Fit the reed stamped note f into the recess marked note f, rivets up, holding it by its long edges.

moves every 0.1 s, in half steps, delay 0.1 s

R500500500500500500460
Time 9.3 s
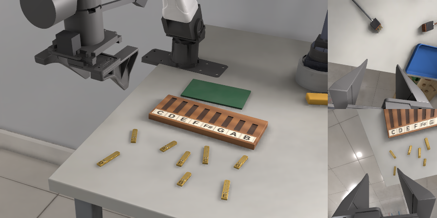C531 R478594425502600503589500454075 L610596357501600502589501454075

R510504494500500500460
R525510483497500499460
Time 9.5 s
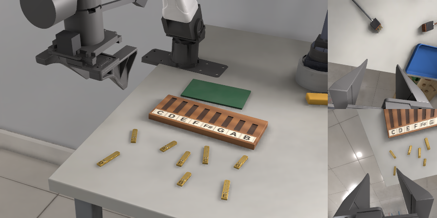C531 R478594425502600503589499454060 L610596357501600502589501454075

R547520469496498498473
R568528457496498498500
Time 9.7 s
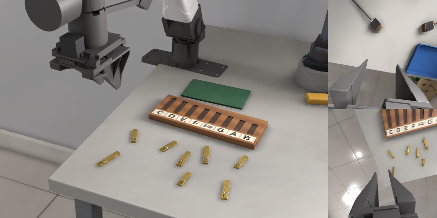C531 R481595423502600502589499454023 L610596357501600502589501454075

R581532449496498498500
R588538445495498496500
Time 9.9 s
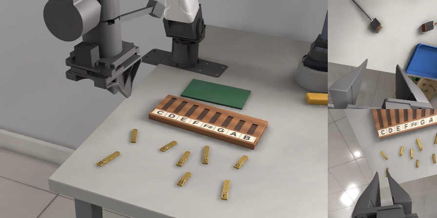C531 R487597418503600500589497455022 L610596357501600502589501454075

R589546447
R586552449498498497500
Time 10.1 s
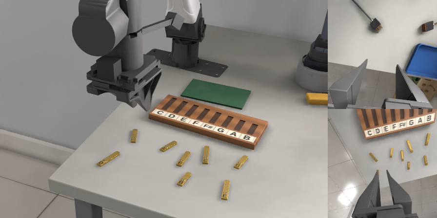C531 R496601413504600498590495456022 L610596357501600502589501454075

R575556457498498497500
R560558464495498496500
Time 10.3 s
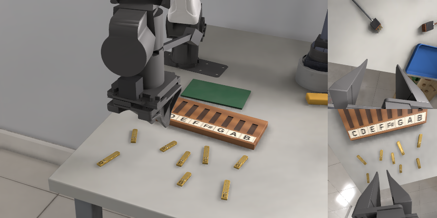C531 R503605408505600497590494457022 L610596357501600502589501454075

R539552475
R522544485498498497500
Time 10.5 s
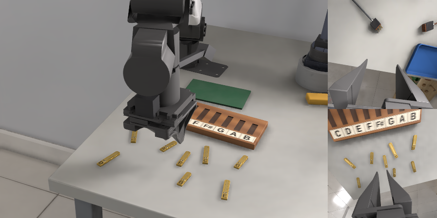C531 R508611404506600495590492457022 L610596357501600502589501454075

R510530494
hold
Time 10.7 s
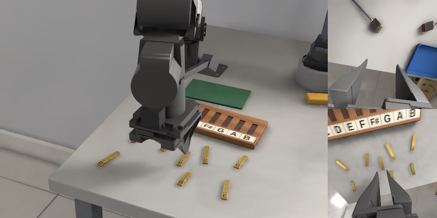C531 R510614403507600494590491458022 L610596357501600502589501454075

hold
R500508500
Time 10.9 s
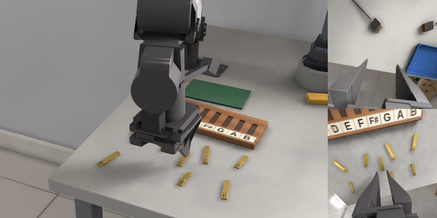C531 R510615403507600494590491458022 L610596357501600502589501454075

R502520499
R504532500
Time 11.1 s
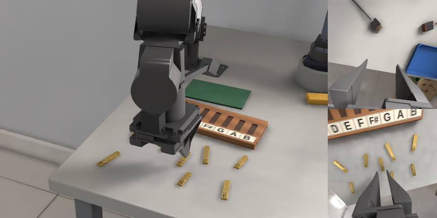C531 R510615403507600494590491458022 L610596357501600502589501454075

R502534499501498497500
R502526499
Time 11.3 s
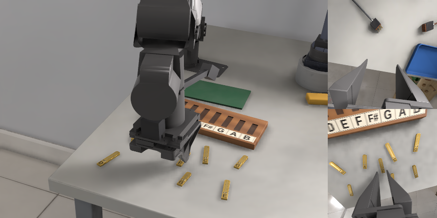C531 R510618403507600495590491458022 L610596357501600502589501454075

R504516500
R500514500
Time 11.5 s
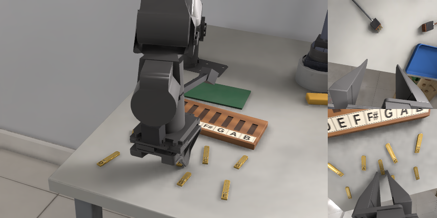C531 R510619403508600495591491459023 L610596357501600502589501454075

hold
R503514501
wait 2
R497512499500500500495
R496508500
hold
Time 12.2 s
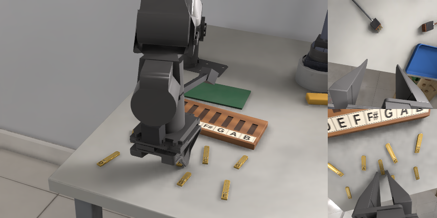C531 R510619403508600494590491458022 L610596357501600502589501454075

R499510498500498500495
hold
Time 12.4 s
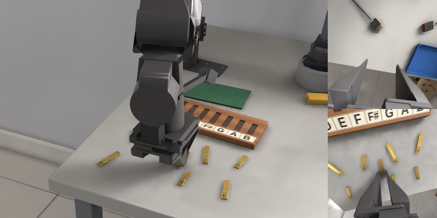C531 R509619403507600495591491458018 L610596357501600502589501454075

R497508499500500500497
hold
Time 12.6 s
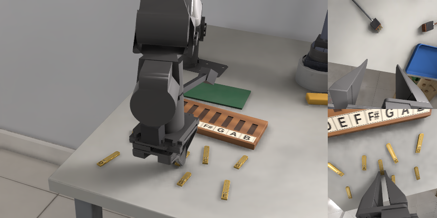C531 R510619403507600495591491459012 L610596357501600502589501454075

R499508498500500500497
hold
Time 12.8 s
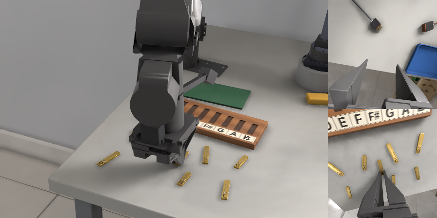C531 R509619403507600495591491459009 L610596357501600502589501454075

hold
hold
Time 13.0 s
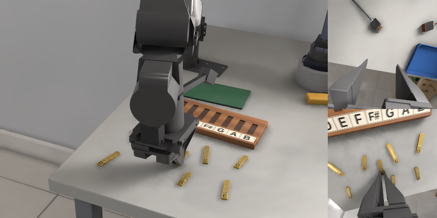C531 R509619403507600495591491459008 L610596357501600502589501454075

R499488503
R502468512
R514446540501500502500
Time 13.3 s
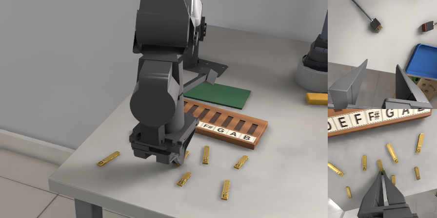C531 R509619403507600495591491459008 L610596357501600502589501454075

R523434568500502504500
R533448594499502507500
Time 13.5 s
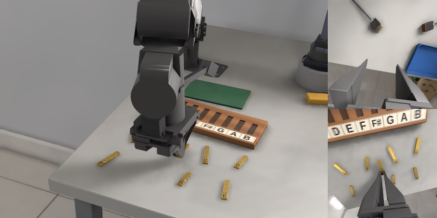C531 R510615406507600496591492459008 L610596357501600502589501454075

R540472606501502506500
R538500607503504505500
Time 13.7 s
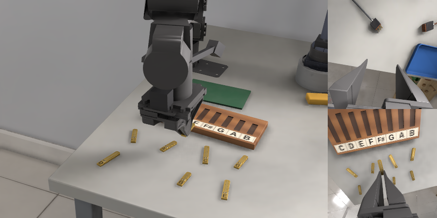C531 R513609414505600495591494458008 L610596357501600502589501454075

R532516597505504504500
R524526569503502505500
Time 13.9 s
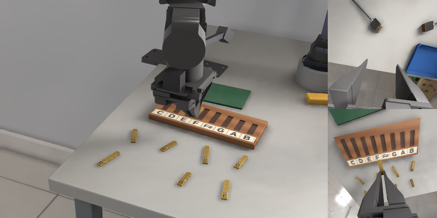C531 R517608424503600497590495457008 L610596357501600502589501454075

R514530540
R507522517499502503500
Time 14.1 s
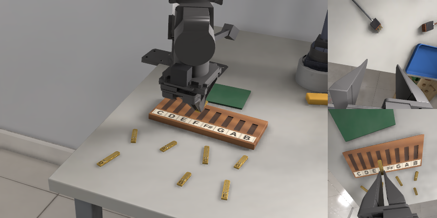C531 R520611432502600498590498457008 L610596357501600502589501454075

R501512506
hold
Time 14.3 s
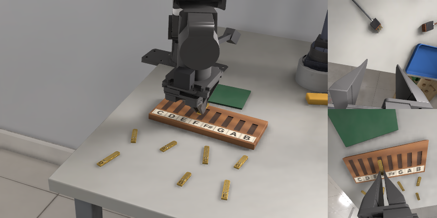C531 R521613434501600499590498456008 L610596357501600502589501454075

hold
hold
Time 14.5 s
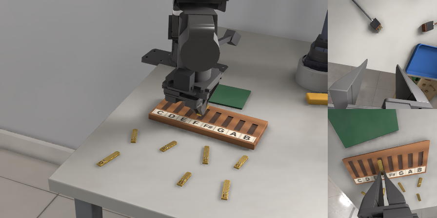C531 R521614434501600499590498456008 L610596357501600502589501454075

R500504500498498501500
R500508500496498500500
R499508498496498500500
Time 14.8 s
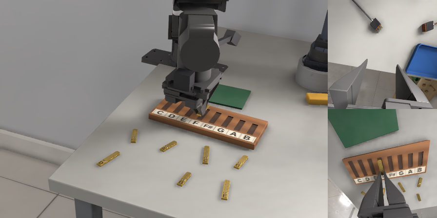C531 R521614434501600498590498456008 L610596357501600502589501454075

R501504497497496502500
R501502497
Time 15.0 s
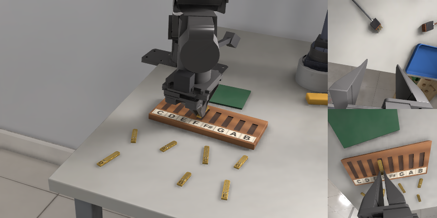C531 R520615434501600497590498456008 L610596357501600502589501454075

hold
hold
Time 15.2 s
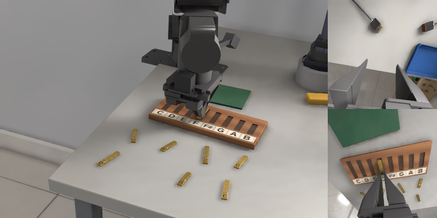C531 R521615434501600497590498457008 L610596357501600502589501454075

hold
R499504503500502500500
R499506503502504499500
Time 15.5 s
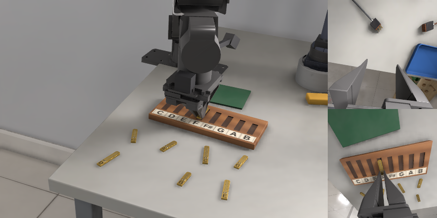C531 R521615434501600497590498457008 L610596357501600502589501454075

R499508503
R501508502504502500500
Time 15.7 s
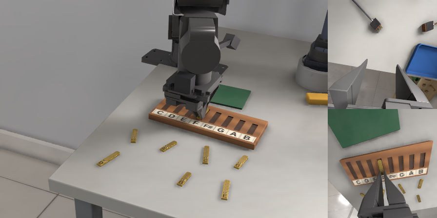C531 R521616434501600497590498456008 L610596357501600502589501454075

hold
hold
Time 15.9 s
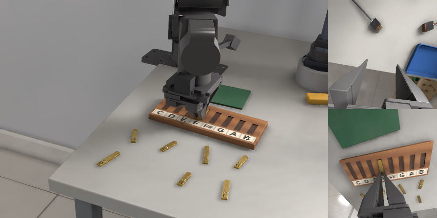C531 R521616434501600498590498456008 L610596357501600502589501454075

R498506501
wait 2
R501506502502500499509
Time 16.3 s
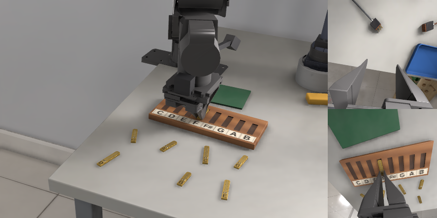C531 R521616434501600498590498456008 L610596357501600502589501454075

hold
hold
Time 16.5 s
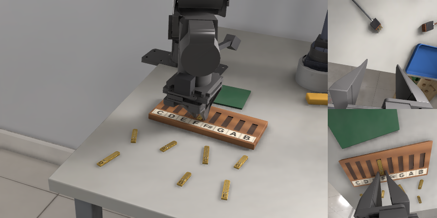C531 R521616434502600498590498456017 L610596357501600502589501454075

hold
R499498503
R499486503
R497464502501502502523
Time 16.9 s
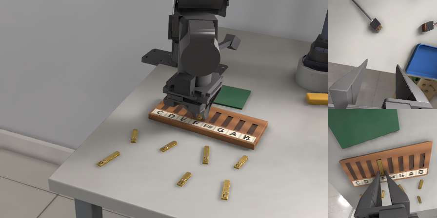C531 R521616434501600499590498456017 L610596357501600502589501454075

R497438499
R496428498
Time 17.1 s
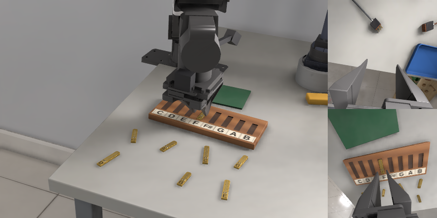C531 R521613435501600500590499456032 L610596357501600502589501454075

R498434497497500499500
R499454498
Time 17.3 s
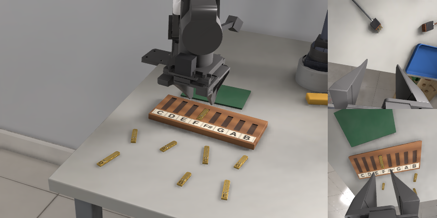C531 R520606435501600499590499456040 L610596357501600502589501454075

R500476500
R500490500
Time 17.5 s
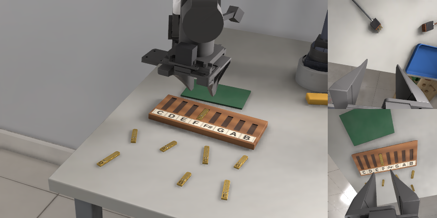C531 R521602434501600499590498456040 L610596357501600502589501454075

hold
hold
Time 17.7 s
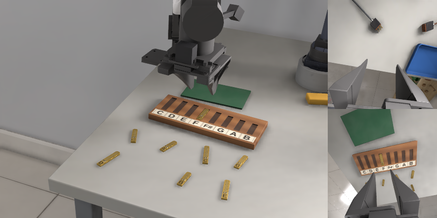C531 R521602435501600499590499456040 L610596357501600502589501454075

hold
hold
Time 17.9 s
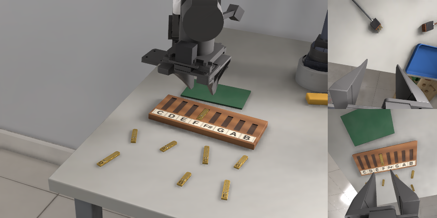C531 R520602435501600499590499456040 L610596357501600502589501454075

hold
hold
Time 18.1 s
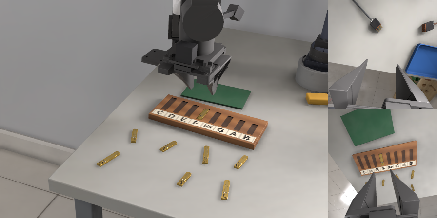C531 R520602435501600499590499456040 L610596357501600502589501454075

hold
hold
